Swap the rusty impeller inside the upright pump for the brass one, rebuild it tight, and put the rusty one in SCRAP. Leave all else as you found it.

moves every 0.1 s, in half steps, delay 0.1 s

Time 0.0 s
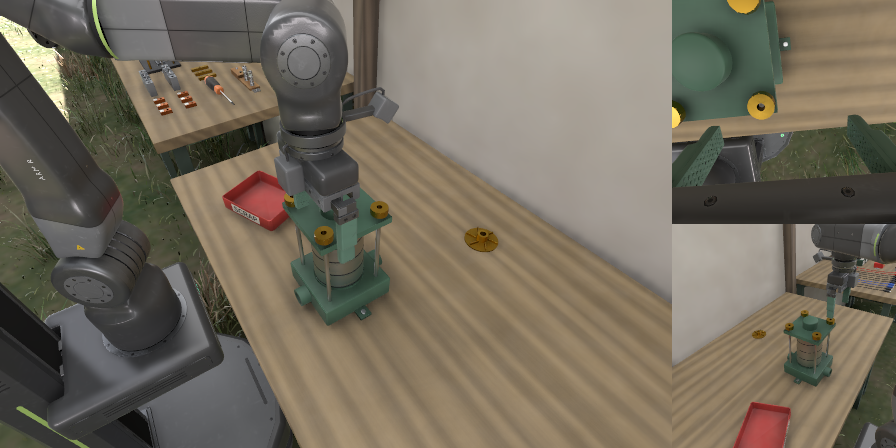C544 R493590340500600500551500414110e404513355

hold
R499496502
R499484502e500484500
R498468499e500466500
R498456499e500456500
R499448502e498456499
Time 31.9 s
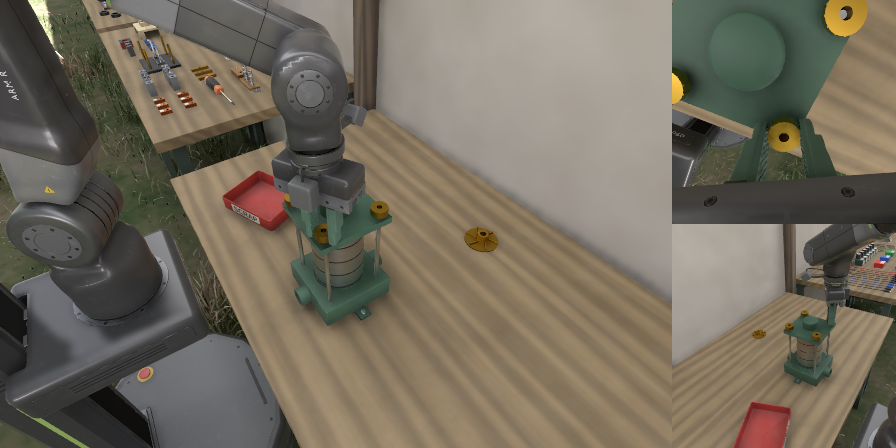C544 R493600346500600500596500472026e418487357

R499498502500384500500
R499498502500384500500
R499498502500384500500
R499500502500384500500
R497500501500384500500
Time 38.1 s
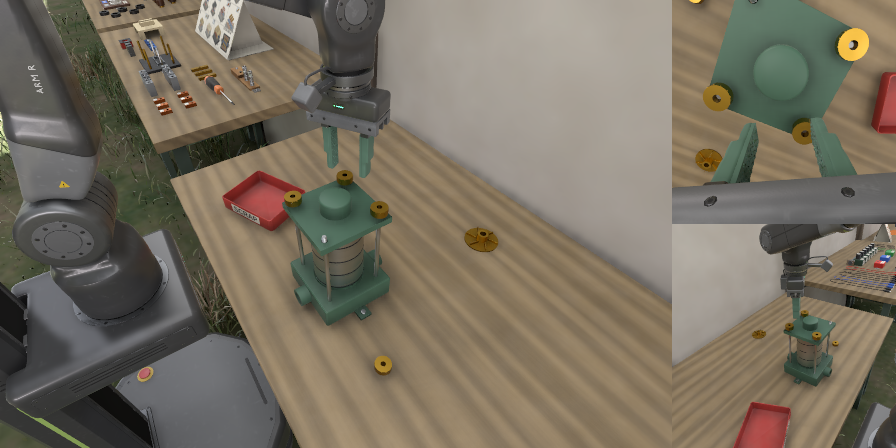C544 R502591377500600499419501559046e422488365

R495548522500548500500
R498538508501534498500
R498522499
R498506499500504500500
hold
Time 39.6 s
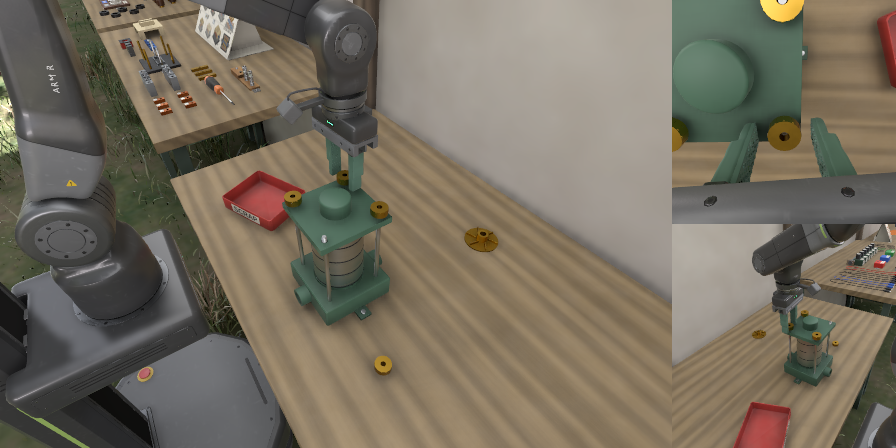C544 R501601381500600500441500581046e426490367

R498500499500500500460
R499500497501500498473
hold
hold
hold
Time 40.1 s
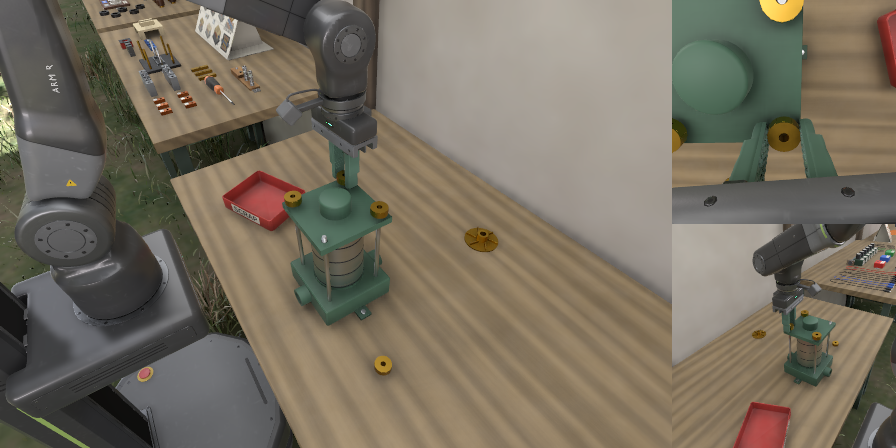C544 R501601381500600500441500581027e426490367

R498500499500452500500
R499500497500402500500
R499500497500382500500
R499500497500380500500
R499500497500378500500
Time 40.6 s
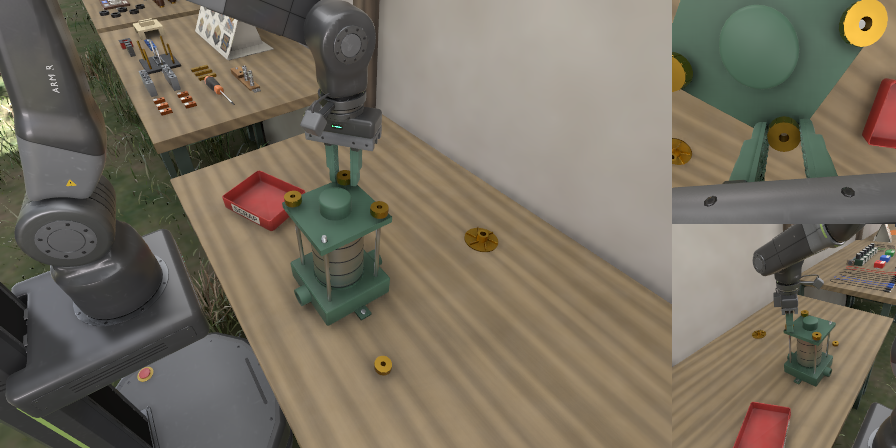C544 R501601381500600500401500515027e426490367

R499500497500378500500
R499500497500380500500
R499500497500380500500
R499500497500378500500
R499500497500378500500
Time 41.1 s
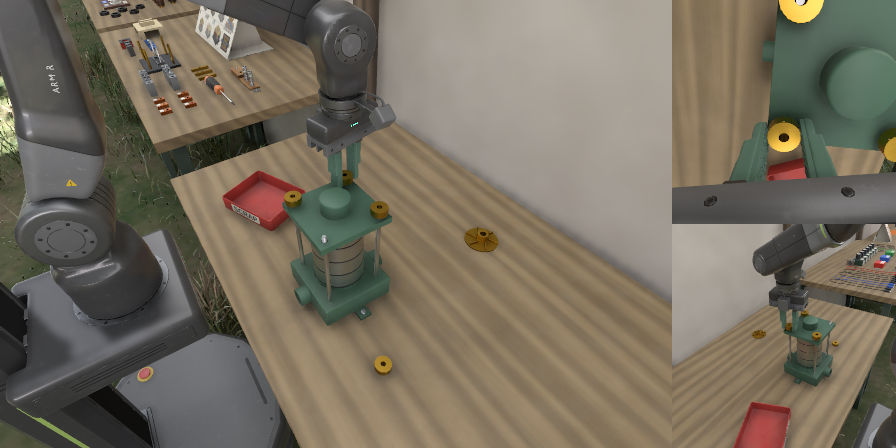C544 R501601381500600500444500417027e426490367

R499500497500380500500
R499500497500380500500
R499500497500380500500
R499500497500378500500
R499500497500378500500
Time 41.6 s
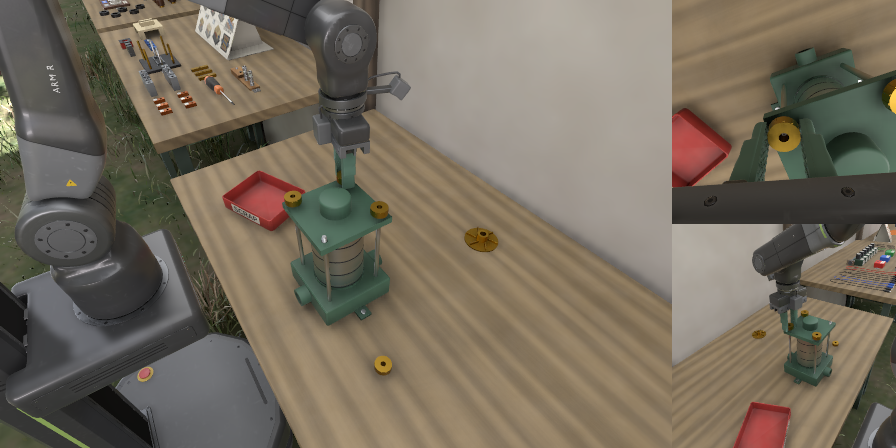C544 R501601381500600500550500414027e426490367

R499500497500380500500
R499500497500380500500
R499500497500378500500
R499500497500378500500
R499500497500380500500
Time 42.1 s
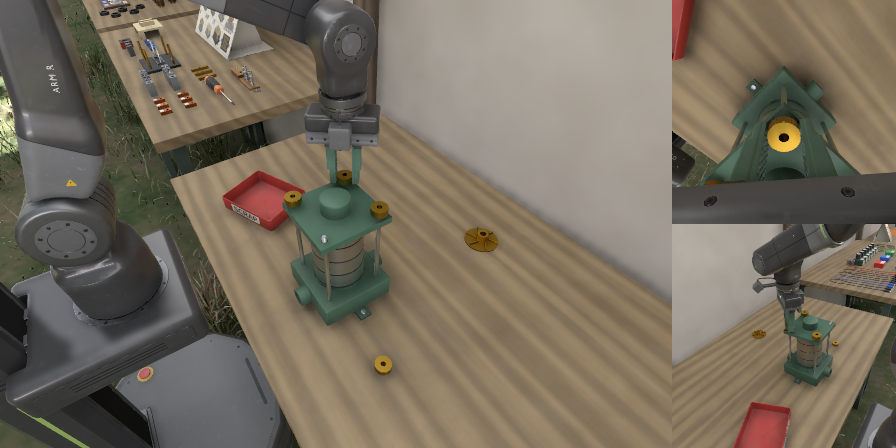C544 R501601381500600500600500497027e426490367

R499500497500380500500
R499500497500380500500
R499500497500380500500
R499500497500378500500
R499500497500378500500
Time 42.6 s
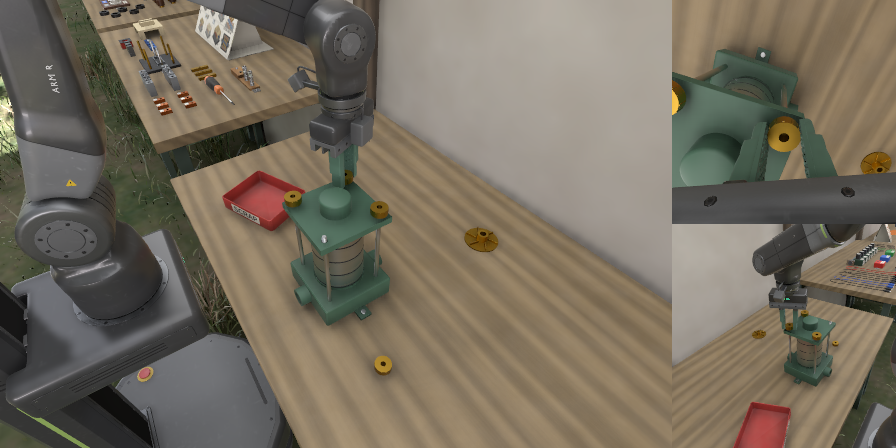C544 R501601381500600500547500588027e426490367

R499500497500388500510
R499500497500430500500
R499500497500474500500
hold
hold
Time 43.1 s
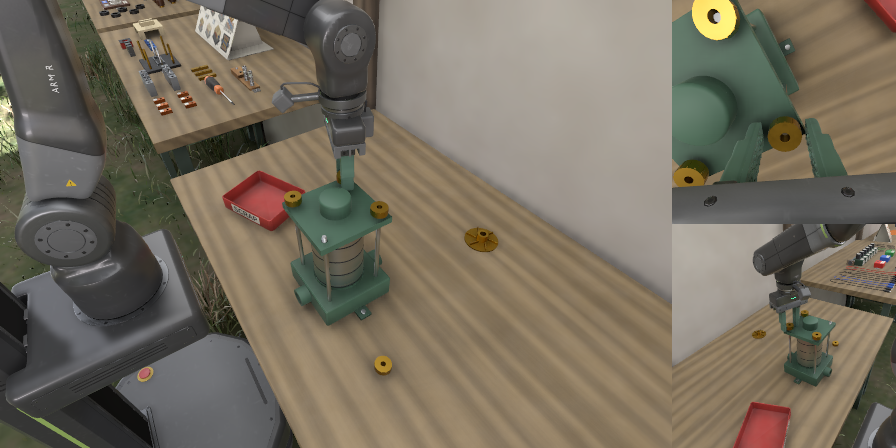C544 R501601380500600500483500599037e426490367

R497498501500500500500
hold
hold
hold
R498500499500550500500
R498500499500600500500
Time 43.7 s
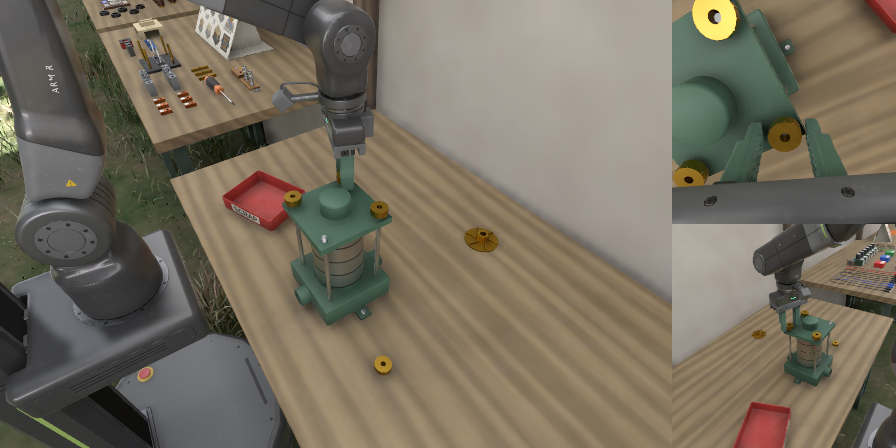C544 R501601381500600500497500600037e426490367

R498498499500618500500
R500498500500620500500
R500498500500620500500
R498500499500620500500
R498500499500620500500
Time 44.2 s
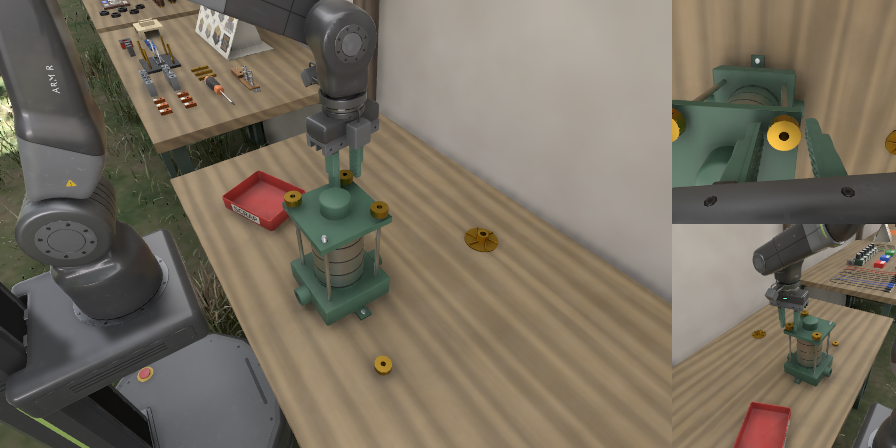C544 R501601381500600500588500547037e426490367

R498500499500620500500
R497498501500620500500
R497498501500620500500
R498498499500620500500
R498500499500620500500
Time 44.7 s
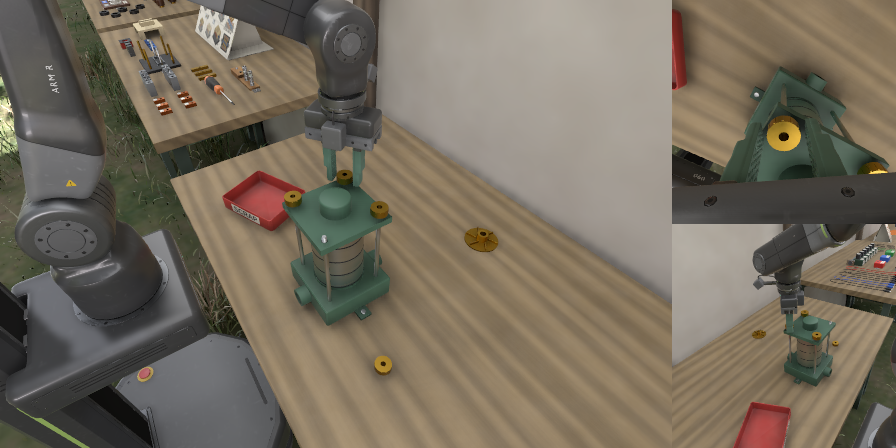C544 R501601381500600500587500450037e426490367

R498500499500620500500
R500500500500620500500
R500498500500620500500
R498498499500620500500
R497498501500620500500
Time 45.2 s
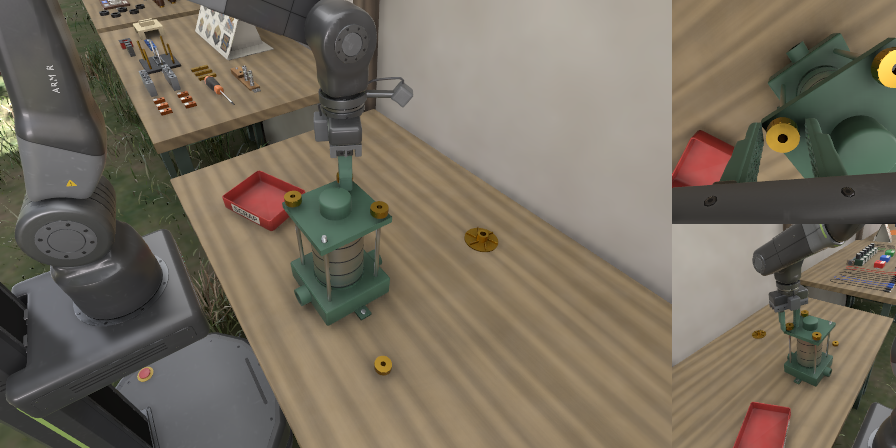C544 R501601380500600500482500402037e426490367

R497500501500620500500
R498500499500620500500
R498500499501620498500
R500498500501622498500
R498498499500620500500
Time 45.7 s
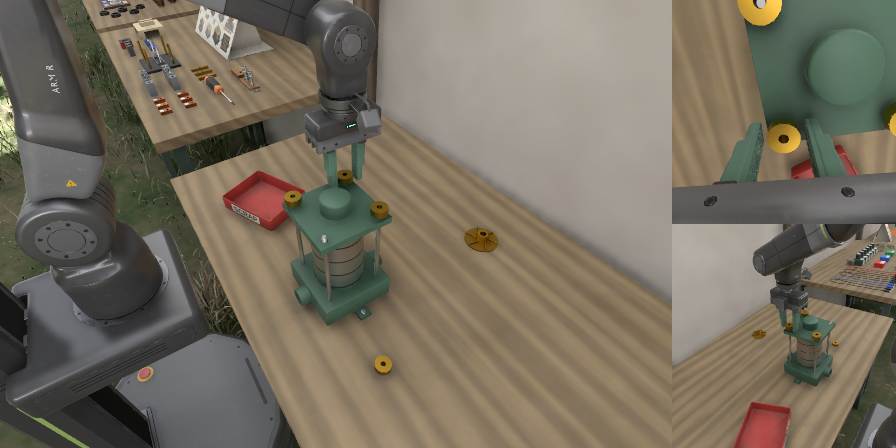C544 R501601381500600500403500474037e426490367

R498500499500620500500
R498500499500620500500
R497498501500620500500
R497498501500612500463
R500498500500570500500
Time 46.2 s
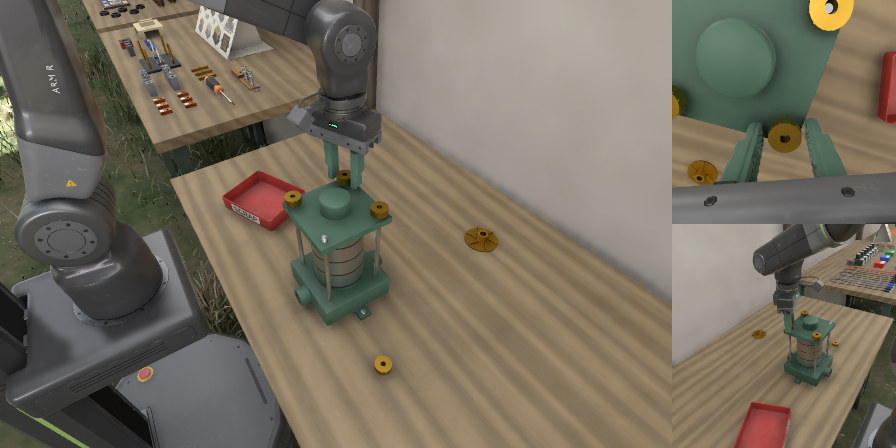C544 R501601381500600500433500574037e426490367

R500500500500526500500
R498500499
hold
hold
R499500497500450500500
R499500497501400498500
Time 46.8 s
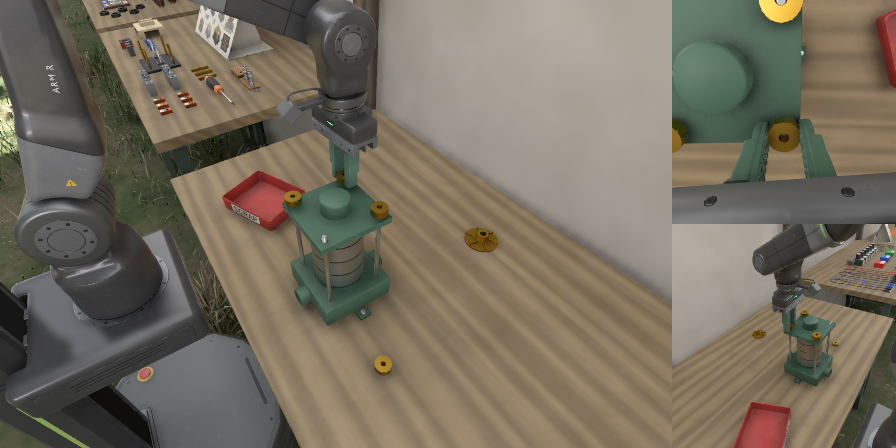C544 R501601381500600500442500581026e426490367

R498500499501380498500
R498500499500378500500
R500500500498380499500
R498500499498380499500
R498500499500380500500
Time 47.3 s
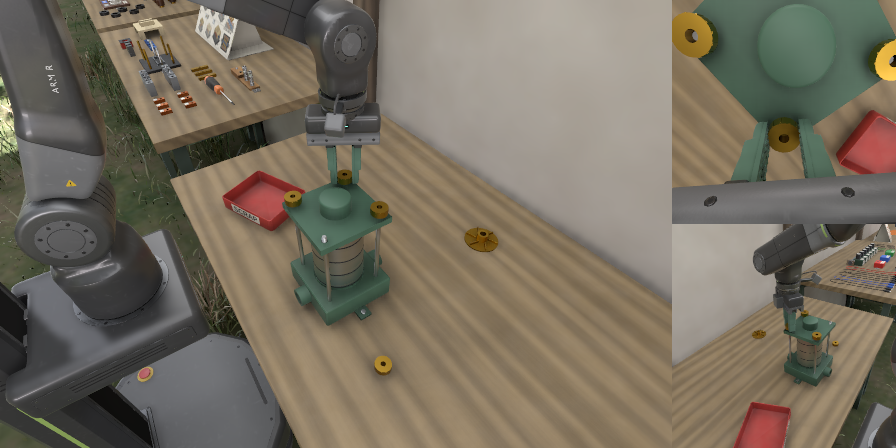C544 R501600381500600500402500481025e426490367

R498500499500380500500
R498500499500380500500
R498500499500380500500
R498500499500380500500
R496500498500380500500
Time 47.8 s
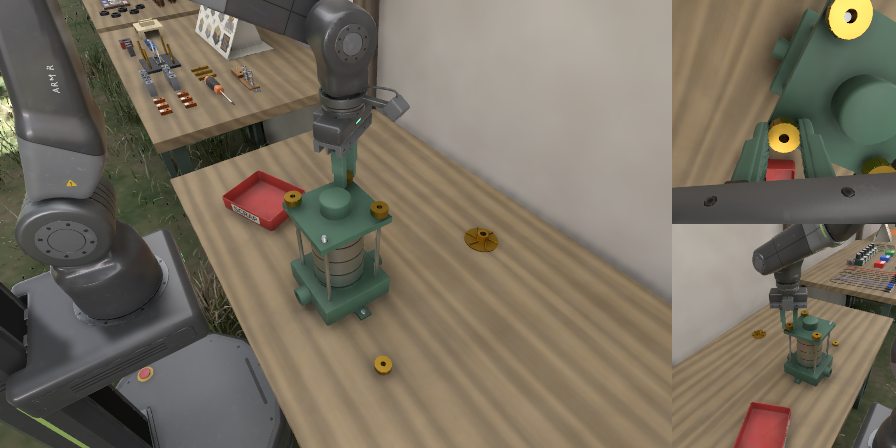C544 R501600381500600500464500407025e426490367

R496500498500378500500
R496500498500378500500
R496500498500380500500
R497500496500380500500
R497500496500380500500
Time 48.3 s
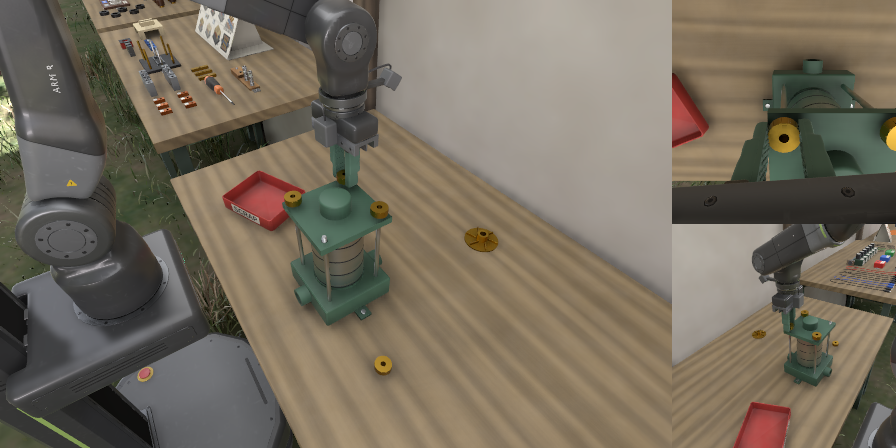C544 R501600381500600500568500427025e426490367

R497500496500380500500
R497500496500380500500
R499500497500380500500
R499500497500380500500
R499500497500380500500
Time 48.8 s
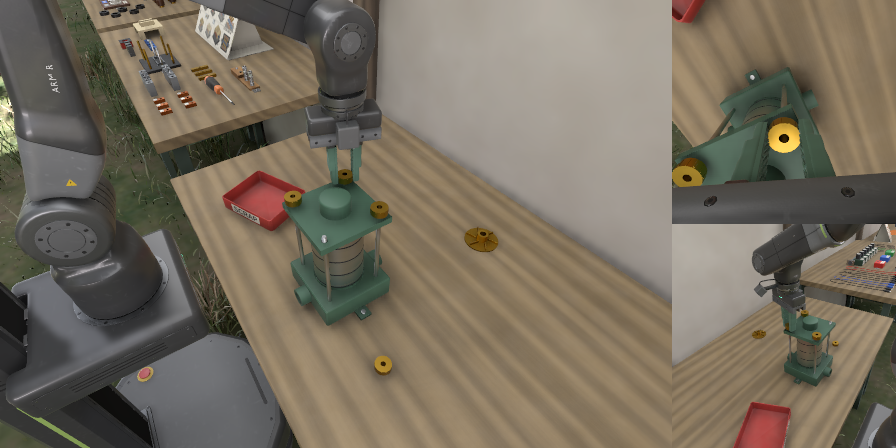C544 R501600381500600500595500530025e426490367

R499500497500380500500
R499500497500380500500
R499500497500380500500
R499500497500388500512
R501500498500428500500
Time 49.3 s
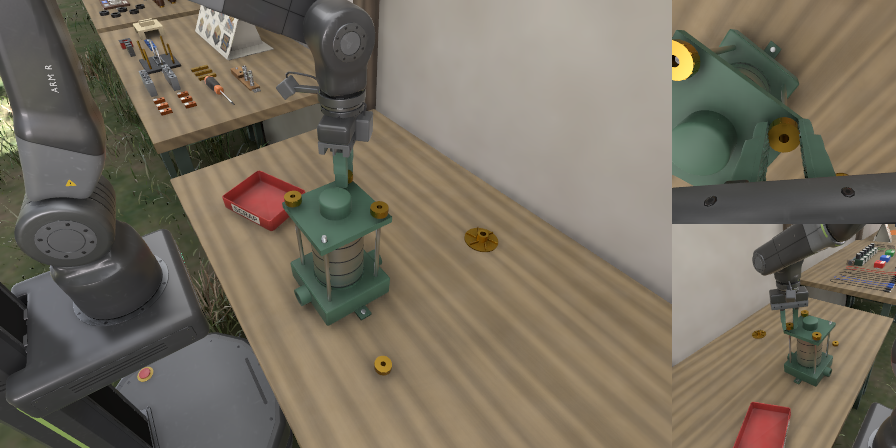C544 R501600381500600500504500600025e426489367

hold
R501500498500496500500
hold
R498498499
hold
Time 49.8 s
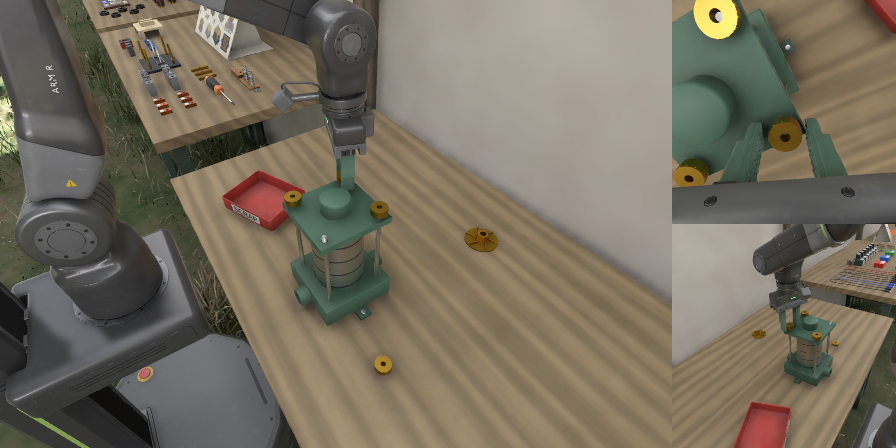C544 R501600380500600500483500599037e426490367

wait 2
R498498499500550500500
R498498499500600500500
R498500499500618500500
R499500502500620500500
R499500502500620500500
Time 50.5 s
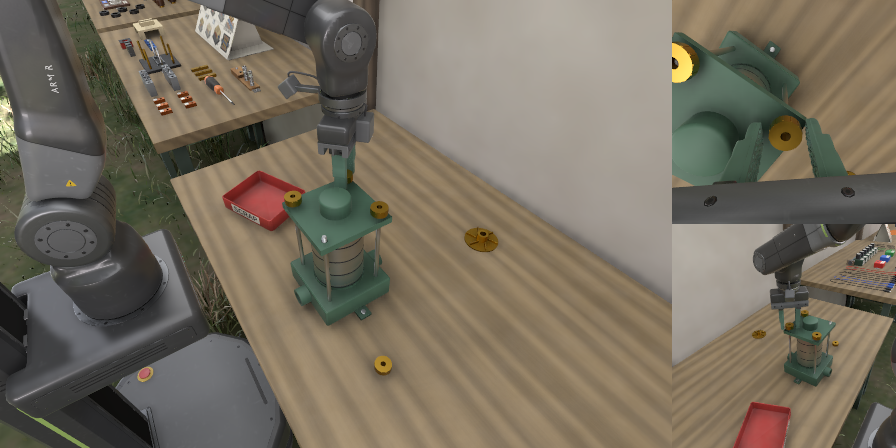C544 R501600380500600500540500592037e426490367

R498498499500620500500
R498498499500620500500
R498498499500620500500
R498500499500620500500
R498500499500620500500
